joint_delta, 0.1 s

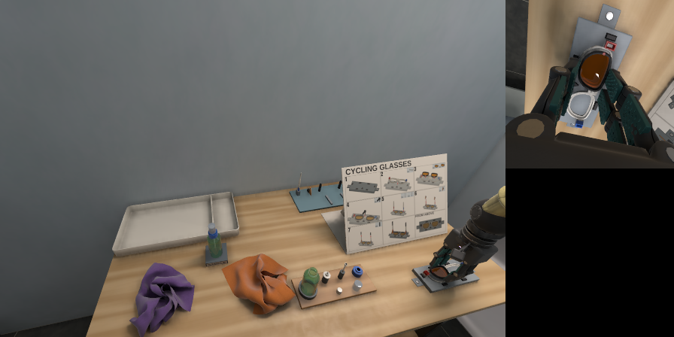R joints 146 27 -24 119 -24 -20 -121, 537 -545 52, 0 -2 -100, 95 31 -1, 36. Torso joints 613. Base. Camera 137 7 677, 81 7 -59, 9 -100 0

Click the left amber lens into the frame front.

R496508502496501500501492 B500500500
